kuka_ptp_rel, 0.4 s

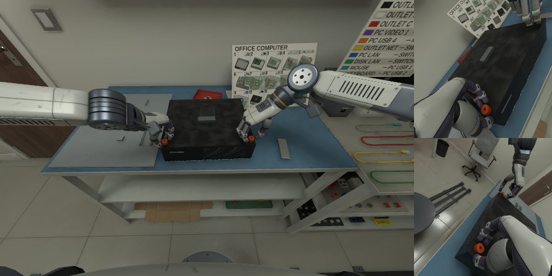R joints 101 51 -103 101 127 -63 -59, 491 -150 112, 0 0 -100, -14 99 0, 25, tips 15 26 124, 24 67 125, 6 67 125, -10 40 66, -22 39 59. L joints 126 53 -130 130 66 -45 62, 471 154 109, 0 -1 -100, -90 44 0, 25, tips 15 -27 125, 23 -67 125, 6 -67 125, -10 -40 66, -21 -39 59. Torso joints 594. Base. Head 1 48. Camera 129 1 504, 67 1 -74, 1 -100 0

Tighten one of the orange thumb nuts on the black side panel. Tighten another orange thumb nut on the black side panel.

R: PTP_REL {A1 -4.25, A2 -13.76, A3 4.72, A4 -15.19, A5 2.28, A6 -29.68, A7 -38.75}
R: GRIP(25.5)
L: PTP_REL {A1 -9.60, A2 -13.17, A3 12.70, A4 -1.62, A5 2.06, A6 -36.59, A7 49.25}
L: GRIP(25.5)
